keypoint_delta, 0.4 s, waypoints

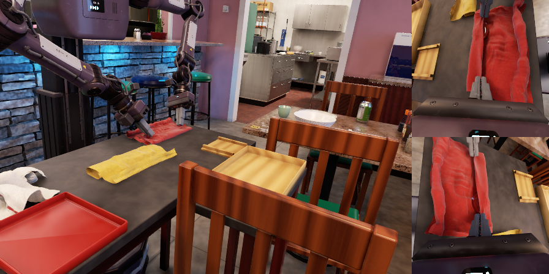R -173 347 995, 59 77 23, 76 -46 -46, 2. L -78 351 1159, 4 80 -60, -79 39 47, 2. Base. Camera 379, 3 33 94, 100 -8 0

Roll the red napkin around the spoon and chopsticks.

R501499499490506506507496496 L500501500492503505506496496 B500500500
